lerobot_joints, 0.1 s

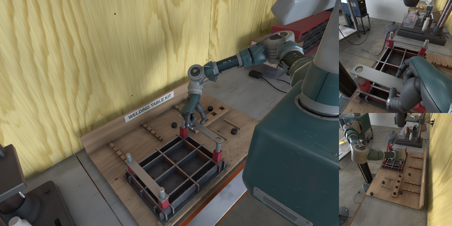R joints 89 54 -109 95 -42 67 127, 409 -130 174, -51 5 -86, 7 100 1, 16, tips 18 25 107, 17 67 108, 6 45 62, -10 43 56, -22 42 51. Torso joints 796. Base. Camera 25 371 749, 58 -53 -62, -70 -71 -6
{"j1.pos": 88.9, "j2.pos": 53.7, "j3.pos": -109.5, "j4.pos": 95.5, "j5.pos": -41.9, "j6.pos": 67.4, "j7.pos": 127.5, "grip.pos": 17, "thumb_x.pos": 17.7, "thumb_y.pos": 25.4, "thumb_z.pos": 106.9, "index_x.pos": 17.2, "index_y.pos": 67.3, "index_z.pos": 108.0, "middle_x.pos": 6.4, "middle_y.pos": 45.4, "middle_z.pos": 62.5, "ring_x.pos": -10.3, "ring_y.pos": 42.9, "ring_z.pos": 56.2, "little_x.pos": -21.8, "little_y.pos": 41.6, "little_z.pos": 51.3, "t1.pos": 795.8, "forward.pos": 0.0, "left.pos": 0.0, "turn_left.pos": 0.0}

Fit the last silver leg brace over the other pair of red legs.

{"j1.pos": 89.0, "j2.pos": 53.6, "j3.pos": -109.7, "j4.pos": 95.8, "j5.pos": -42.5, "j6.pos": 67.2, "j7.pos": 127.5, "grip.pos": 1, "thumb_x.pos": 18.3, "thumb_y.pos": 35.5, "thumb_z.pos": 102.5, "index_x.pos": 19.5, "index_y.pos": 56.7, "index_z.pos": 102.8, "middle_x.pos": 6.4, "middle_y.pos": 44.6, "middle_z.pos": 63.1, "ring_x.pos": -10.6, "ring_y.pos": 42.6, "ring_z.pos": 55.8, "little_x.pos": -21.1, "little_y.pos": 40.7, "little_z.pos": 52.1, "t1.pos": 795.9, "forward.pos": 0.0, "left.pos": -0.1, "turn_left.pos": 0.0}
